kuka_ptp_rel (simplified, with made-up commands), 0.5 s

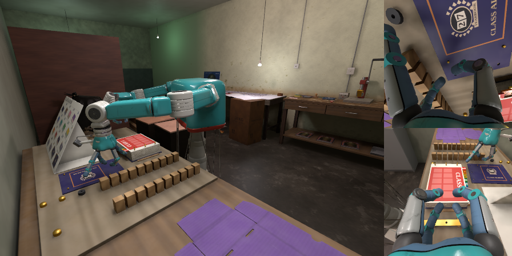R joints 77 27 -60 71 132 -60 66, 476 80 153, -30 85 -43, 78 -4 -62, 28, tips 0 -21 123, 20 0 123, 0 21 123, -21 0 123. L joints 74 68 -70 73 -86 86 -23, 543 432 61, 0 -1 -100, 72 -69 1, 19, tips 0 16 111, 96 0 109, 0 -16 111, -92 0 112. Torso joints 404. Base. Camera 452 1148 410, -32 -90 -30, -94 34 -1

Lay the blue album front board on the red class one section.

R: GRIP(27.9)
L: PTP_REL {A1 -2.34, A2 -1.24, A3 -0.55, A4 -0.54, A5 -1.03, A6 -2.76, A7 0.20}
L: GRIP(17.2)
L: SET_thumb({thumb_x 0.0, thumb_y -1.3, thumb_z -0.4})
L: SET_middle({middle_x 0.0, middle_y 0.9, middle_z -0.2})
L: SET_ring({ring_x -0.7, ring_y 0.0, ring_z -0.4})
